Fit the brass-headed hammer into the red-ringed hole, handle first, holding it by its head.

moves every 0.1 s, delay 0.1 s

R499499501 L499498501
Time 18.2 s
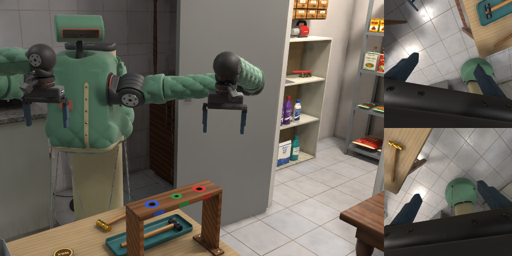C518 R385599548500600500400500504110e262563570 L528600549500600500400500503110e564580665

L494498500
L487498497501501500500e496491486
L475500492503502500500e493484478
L462502486504504499500e489473470
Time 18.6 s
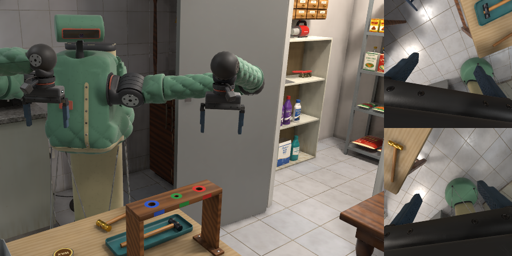C518 R385599548500600500400500504110e262563570 L523601547500600502400500505110e563577662

L451504482506505499500e484464462
L448506481507506499500e480464456
L447511481508507499500e476465452
L449513482509508499493e473468451
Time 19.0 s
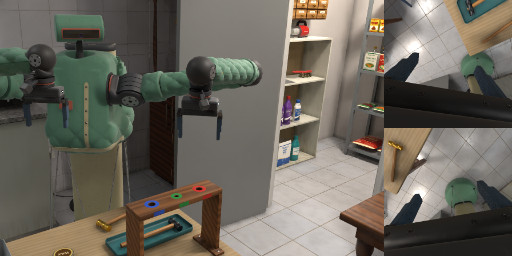C518 R385599547500600500400500504110e262563570 L503604539502599512401501513110e556564646

L449515482510509499500e469470447
R499498502 L449518482510509499486e466475444
L450520482510509498500e463479443
L452522483510510497491e460485442
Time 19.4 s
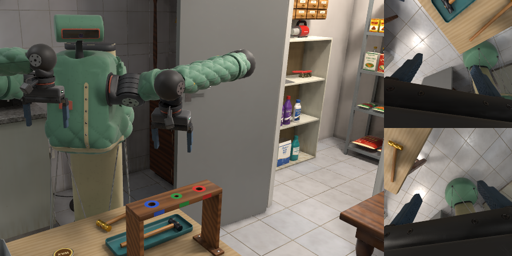C518 R385599547500600500400500504110e262563570 L482612531507596526403500526096e544552626

L454524484511510496500e457490442
L455526484511510496492e454494442
L456528484511510496500e451498442
L457530485511511495492e449503443
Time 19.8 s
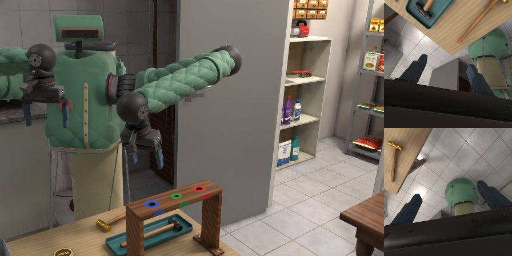C518 R385599547500600500400500504110e263563570 L464624524517590539408500540079e526548604

L459531485510511495500e448509445
L461533486510510494500e447514447
L463536486510510494500e445518449
L464538486510510494500e443522451
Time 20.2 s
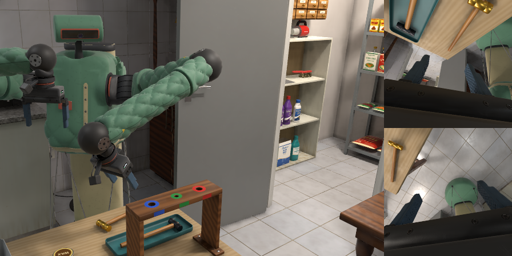C518 R385599547500600500400500504110e263563570 L448638517531581549415500553071e506552585

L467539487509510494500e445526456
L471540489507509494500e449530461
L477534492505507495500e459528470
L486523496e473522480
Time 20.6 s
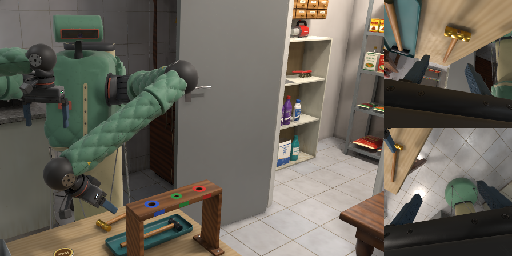C518 R385599547500600500400500504110e263563570 L436654512543572554422500563071e488560571

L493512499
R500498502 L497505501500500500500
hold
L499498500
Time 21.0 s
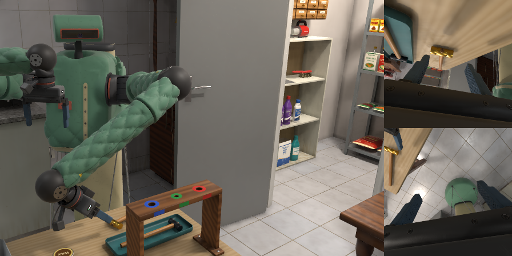C518 R385599548500600500400500504110e263562570 L435658511544572554423500564071e486563569

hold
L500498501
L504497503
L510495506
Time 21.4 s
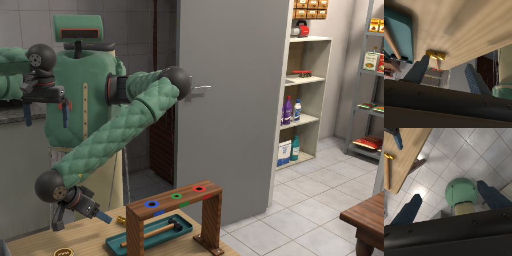C518 R385599547500600500400500504110e263563570 L435658511544572554423500564071e486563569

L520494511500497500500
L528496516500495500500e520502509
L529505516500494499500
L521514513500496499500
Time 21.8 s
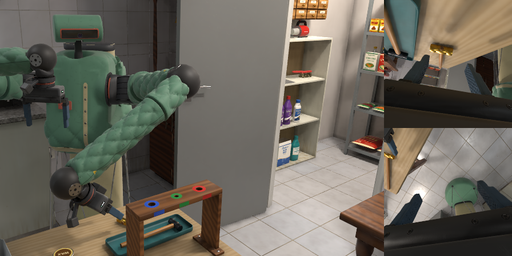C518 R385599548500600500400500504110e263562570 L445658516541572556420500559071e496561574

L511520507
R498499500 L504518503
L500514501
L500509501
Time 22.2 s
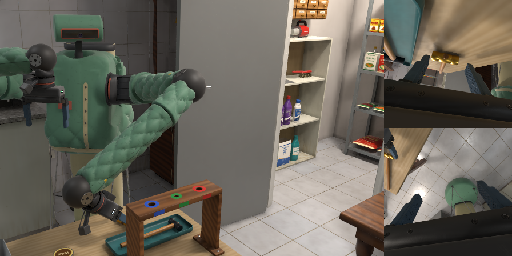C518 R385599547500600500400500504110e263563570 L448666518541571557419500558071e498566574

L499505501e492507494
L499503502
hold
hold
